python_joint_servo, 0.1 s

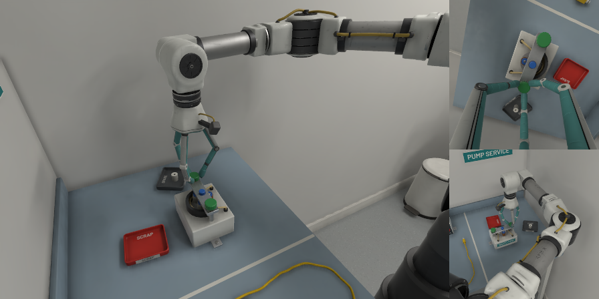R joints 86 16 -89 70 -94 89 -167, 582 32 119, 0 0 -100, 75 66 0, 22, tips 0 -17 199, 15 9 199, -15 9 199. Torso joints 443. Base. Camera 296 476 550, 34 -76 -56, -91 -41 0
arm.servo_j([1.496, 0.274, -1.548, 1.225, -1.646, 1.546, -2.916])
arm.gripper.move(0.022)
arm.move_thumb(0.000, -0.017, 0.199)
arm.move_index(0.015, 0.009, 0.199)
arm.move_middle(-0.015, 0.009, 0.199)
torso.move(0.443)
base.move(0.000, 0.000, 0.000)

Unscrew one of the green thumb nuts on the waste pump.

arm.servo_j([1.495, 0.269, -1.548, 1.224, -1.653, 1.549, -2.737])
arm.gripper.move(0.008)
arm.move_thumb(0.000, -0.014, 0.198)
arm.move_index(0.011, 0.006, 0.198)
arm.move_middle(-0.011, 0.006, 0.198)
